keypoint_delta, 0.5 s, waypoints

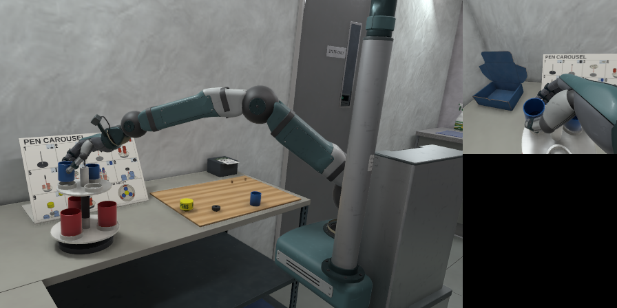R -453 319 1031, -58 71 -41, -58 0 82, 38, tips 15 16 125, 21 69 125, 4 68 126. Camera 564, 2 24 97, 100 -7 0

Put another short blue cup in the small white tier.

R497503502496505515512504491t501512498i500494498m500495499
